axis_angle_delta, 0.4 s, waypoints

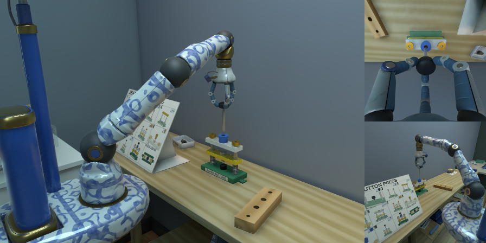R 596 -18 310, 0 0 -100, 47 88 0, 35, tips 0 -24 146, 23 13 146, -22 13 146. Base. Camera -276 -906 612, 57 77 -29, 80 -60 -3

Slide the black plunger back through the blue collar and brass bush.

position: -0.1 0.2 -3.5; rotation: 0.94 -0.19 0.27 0.2; gripper: 2.0; thumb: 0.0 1.4 -0.6; index: -1.8 -1.0 -0.9; middle: 1.7 -1.0 -0.9
base: 0.0 0.0 0.0
